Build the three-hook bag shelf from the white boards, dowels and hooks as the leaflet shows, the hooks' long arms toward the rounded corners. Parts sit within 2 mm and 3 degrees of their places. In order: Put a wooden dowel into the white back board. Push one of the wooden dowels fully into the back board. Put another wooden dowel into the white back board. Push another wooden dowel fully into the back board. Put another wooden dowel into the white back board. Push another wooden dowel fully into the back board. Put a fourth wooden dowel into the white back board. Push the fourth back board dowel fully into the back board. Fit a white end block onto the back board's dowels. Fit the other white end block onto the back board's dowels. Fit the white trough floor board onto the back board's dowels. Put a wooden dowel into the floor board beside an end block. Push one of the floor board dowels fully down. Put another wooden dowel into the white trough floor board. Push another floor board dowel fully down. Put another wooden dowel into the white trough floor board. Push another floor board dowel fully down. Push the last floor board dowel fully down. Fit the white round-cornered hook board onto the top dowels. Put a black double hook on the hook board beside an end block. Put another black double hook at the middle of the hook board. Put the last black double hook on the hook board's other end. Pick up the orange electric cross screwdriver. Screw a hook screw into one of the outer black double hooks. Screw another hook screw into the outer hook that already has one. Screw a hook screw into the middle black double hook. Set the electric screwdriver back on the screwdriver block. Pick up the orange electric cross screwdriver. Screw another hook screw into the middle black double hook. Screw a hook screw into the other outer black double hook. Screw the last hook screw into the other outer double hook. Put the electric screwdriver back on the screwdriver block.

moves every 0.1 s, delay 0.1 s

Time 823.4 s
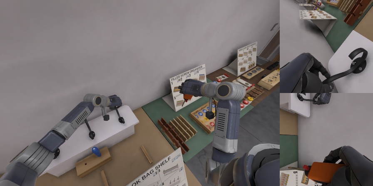C546 R569618360526575561408500539035t503521623i523570625m505572625r487565622l473566609e577631267 L462663367483594529413500450005t515468625i516440626m507455563r490457556l478458551e416610271

Lt500508500m500501504r500501503l500501503
Li499493500m500501508r500502507l501502506
Li500498500r500501503l501501502
Lm500500503r500500502l500500502
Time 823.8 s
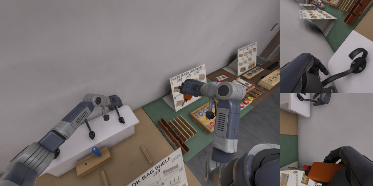C546 R570618360526575561408500539035t503521623i523570625m505572625r487565622l473566609e577631267 L462663367483594529413500450018t515476624i515430625m507456568r490459559l478460554e416610271

Lm499500502r500500502l500500502
Lm499500502
hold
Lm500500502r500500502l501500502
Lr500500502
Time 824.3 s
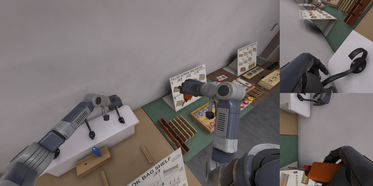C546 R570618360526575561408500539035t503521623i523570625m505572625r487565622l473566609e577631267 L462663367483594529413499450018t515477625i515430625m506457573r490459564l478461559e416610271

L500498498
L500494498r500501501
L499488498
L499482499
L499480499
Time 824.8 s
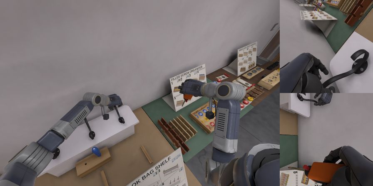C546 R570618360526575561408500539035t503521623i523570625m505572625r487565622l473566609e577631267 L463660367483594529413500450018t515477625i515430625m506457574r490460566l479460559e415610271

L499487498
L499495498
hold
hold
R490500498499498499500 L500487499501495499500e496495502
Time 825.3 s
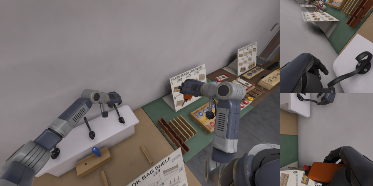C546 R570618360526575561408500539035t503521623i523570625m505572625r487565622l473566609e577631267 L462656367483594529413500450018t515477625i515430625m506457574r490460566l479460559e414608271

R480502498499495499500 L499473499502490497500
R468503498498492498500 L499461498502487496500
R458505497497490498500 L498455498502484495500
R452507497497489498500t512537488i497477492l500501500 L495456495502482495500
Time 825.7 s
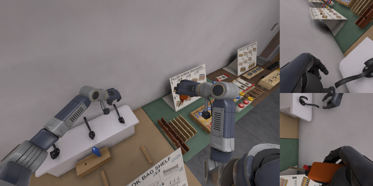C546 R561619360523576561406502533035t503521623i523570625m505572625r487565622l473566609e576631268 L462646367482594529420504440018t515477625i515430625m506457574r490460566l479460559e411606271

R449508498497488497500 L491461490502482495500
R448508498496488497500 L485470485502482495500e491501491
R449507498496488498500 L480478480502482495500e490506485
R449507498497488498500 L477486475502482495500e492512479
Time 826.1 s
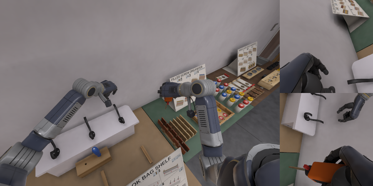C546 R540623359516578560402508516036t504520623i522570625m505572625r487565622l473567609e573630273 L459629363482594527440512421018t515477625i515430625m506457574r490460566l479460559e408606269

R449507497497487498500 L473491472502482495500e493516474
R449507498497487497500 L469496469502482495500
R449507498496488497500 L467499466501482495500
R449508498496488498500 L466500465501483495500
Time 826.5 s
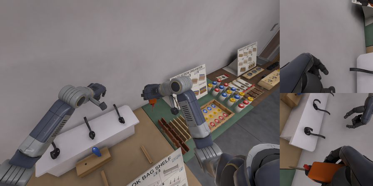C546 R517627359508581558401512496036t504520623i522570625m505572625r487565622l473567609e570627281 L447624352482595526465519408018t515477625i515430625m506457574r490460566l479460559e405613257

R450508498497488498500 L466501465502483495500
R450507498497488498500 L466501465502482496500e508519464
R450507498496487498500t510537488r500499500l500499500 L466500465501482496500e510516466
R450507499497487498500 L466500465501483495500e515516467
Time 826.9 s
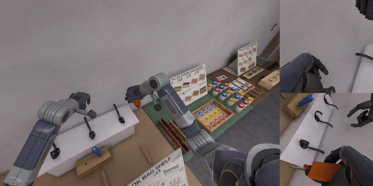C546 R494631358501584554404516478036t504520623i522570625m505572625r487565622l473567609e563621292 L432624337483595525493524403018t515477625i515430625m506457574r490460566l479460559e408623240

R452507499497488498500 L466501465501483495500e520516468
R459506498497490498500r500501500l500501500 L467501465501482495500e523515471
R468504498498492499500 L467501465501482495500e526513475
R479502499499494500500 L467501465501482495500e528512479
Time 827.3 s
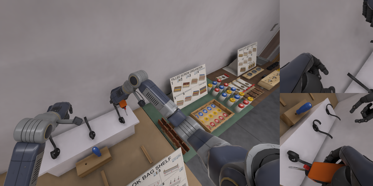C546 R474635358496587549410518460035t503521623i522570625m505572625r487564622l473566609e553613301 L417624322485596523521526406018t515477625i515430625m506457574r490460566l479460559e418630225

R489500499 L468500466501483496500e528510484
R496499499500499500500r500498499l500499500 L472500470501485497500e524507489
R500498499 L478500476501488497500e517505494
L488500486500493498500e508502498
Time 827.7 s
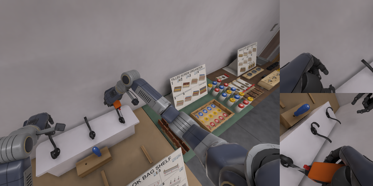C546 R466637358494588547413518455035t503521623i522570625m505572625r487565621l473567609e548610304 L403625308486596522546526415018t515477625i515430625m506457574r490460566l479460559e431635218

R502498499500500501500
hold
hold
hold
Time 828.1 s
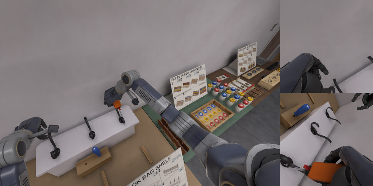C546 R467637358493588547413517455035t503521623i522570625m505572625r487564621l473566609e548610304 L400625305486597521551525418018t515477625i515430625m506457574r490460566l479460559e433635217

Rt510537489m500486495r501500500l500501500
L502499498
R502498498 L503500498
L503500499
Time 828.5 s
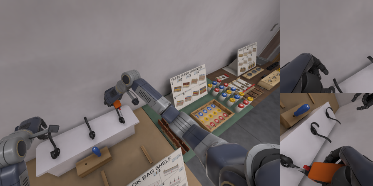C546 R467637358493588547413517455035t503521623i522570625m505572625r488564621l473567609e548610304 L400625305486597521551525418018t515477625i515430625m506457574r490460566l479460559e433635217

R502499499
hold
hold
R500501498
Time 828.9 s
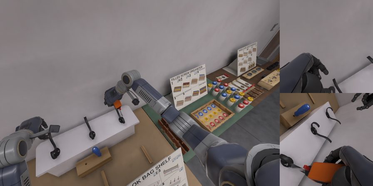C546 R467637358493588547413517455035t503521623i522570625m505572625r488564621l473567609e548611304 L400625305486597521551525418018t515477625i515430625m506457574r490460566l479460559e434636217

R499503497499500499500
R498505496
R498504497499500500500
R500504497
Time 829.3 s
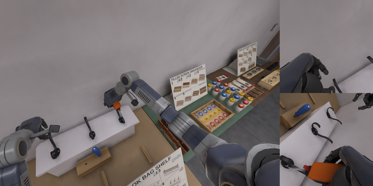C546 R466639357494588546413518455035t503521623i522570625m505572625r488564621l473567609e547611303 L400625305486597521551525418018t515477625i515430625m506457574r490460566l479460559e434636217

R501502498
hold
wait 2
R501499498
hold
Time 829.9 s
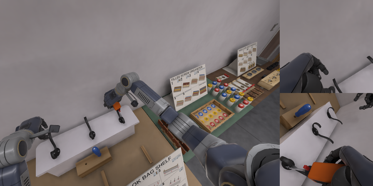C546 R466640357494589546413517455035t503521623i522570625m505572625r488564621l473567609e547611303 L400625305486597521551525418018t515477625i515430625m506457574r490460566l479460559e434636217

R501498498
hold
hold
hold
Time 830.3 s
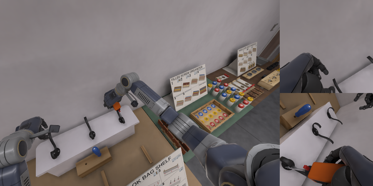C546 R466640357494589546413517454035t503521623i522570625m505572625r488564621l473567609e547611303 L400625305486597521551525418018t515477625i515430625m506457574r490460566l479460559e434636217

R501500498
R501501497
R501502497
R502502498
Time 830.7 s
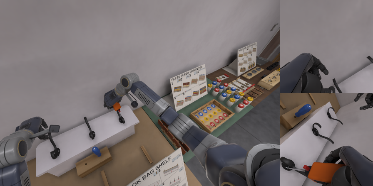C546 R466641357494589546413517454035t502521623i522570625m505572625r488564621l473567609e547612303 L400625305486597521551525418018t515477625i515430625m506457574r490460566l479460559e434636217

R502502498
R502503499
hold
Rt513537489r500499500l500499500
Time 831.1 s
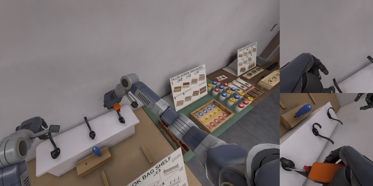C546 R466641357494589546413517455035t501521623i522569625m505572625r488565621l473567609e547612303 L400625305486597521551525418018t515477625i515430625m506457574r490460566l479460559e434636218

hold
hold
hold
hold
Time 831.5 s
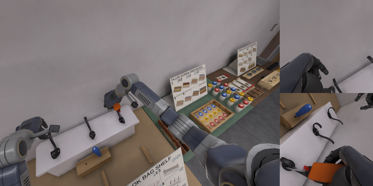C546 R466642357494589546413517454035t501521623i522569625m505572625r488564621l473567609e547612303 L400625305486597521551525418018t515477625i515430625m506457574r490460566l479460559e434636217

hold
hold
hold
R502501498499500500500
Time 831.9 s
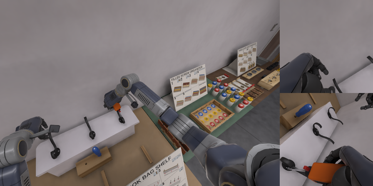C546 R466642357494589546413517454035t501521623i522569625m505572625r488564621l473567609e547612302 L400625305486597521551525418018t515477625i515430625m506457574r490460566l479460559e434636217

hold
hold
hold
hold
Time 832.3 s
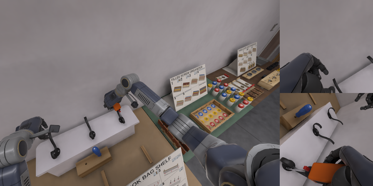C546 R466642357493589546413517454035t501521623i522569625m505572625r488564621l473567609e547612303 L400625305486597521551525418018t515477625i515430625m506457574r490460566l479460559e434636217

Rt514537488i498477491l500501500
hold
hold
Rt515537489i499477492r499500500l500499500
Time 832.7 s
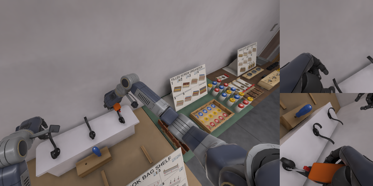C546 R466642357494589546413517454035t501521623i521569625m505572625r488564621l473567609e547612303 L400625305486597521551525418018t515477625i515430625m506457574r490460566l479460559e434636217

hold
hold
hold
Rr501499500l500501500
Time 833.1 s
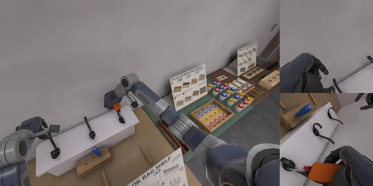C546 R466642357494589546413517454035t501521623i522569625m505572625r487564621l473567609e547612303 L400625305486597521551525418018t515477625i515430625m506457574r490460566l479460559e434636217

hold
hold
Rr500501500l500499500
hold
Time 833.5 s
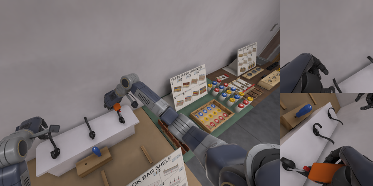C546 R466642357494589546413517454035t501521623i522569625m505572625r488564621l473567609e547612303 L400625305486597521551525418018t515477625i515430625m506457574r490460566l479460559e434636217

hold
Rt516537488r500498499l500501500
hold
R502502499
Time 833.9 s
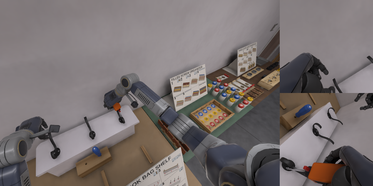C546 R466641357493589546413517454035t502520623i522569625m505572625r488564621l473567609e547612303 L400625305486597521551525418018t515477625i515430625m506457574r490460566l479460559e434636218

Rr500500501l500499500
hold
hold
R501500498i498478492r500501500
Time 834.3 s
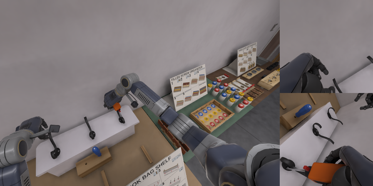C546 R466641357494589546413517454035t502520623i522569625m505572625r488564622l473567609e547612303 L400625305486597521551525418018t515477625i515430625m506457574r490460566l479460559e434636218

R502499498
R504498498500500502500
R506497497501500504500
R508497496502500505500r500499499
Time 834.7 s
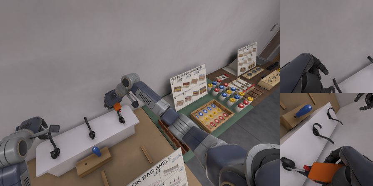C546 R467641357492589546413516454035t502520623i521569625m505572625r488565622l473567609e548612302 L400625305486597521551525418018t515477625i515430625m506457574r490460566l479460559e434636217

R509498496502500506500
R509497496501500506500
R509498496501500506500r500498500
R509498496502500506500
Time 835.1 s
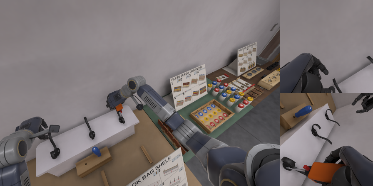C546 R470640356485586548412511454035t503520623i521570625m505572625r488564621l473566609e552616298 L400625305486597521551525418018t515477625i515430625m506457574r490460566l479460559e433636217

R508498496502500506500
R508498496501500506500t513538488i499477492r500502501
R508498496501500505500r500504501
R505498497501500503500t513537488m500487495r500502500
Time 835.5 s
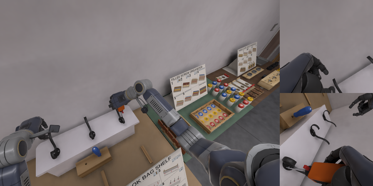C546 R473640355478584550411504455035t503520623i521570625m505572625r487564622l473566609e556621293 L400625305486597521551525418018t515477625i515430625m506457574r490460566l479460559e433636217

R502499498
Rr500496499
Rr500495499
hold
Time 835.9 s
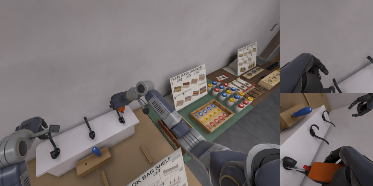C546 R473640354477583551411503455035t503520623i521570625m505572625r487564621l473566609e557622292 L400625305486597521551525418018t515477625i515430625m506457574r490460566l479460559e433636217

Rr500502500
R501499498500500501500r500506501
R500499498
Rr500498499
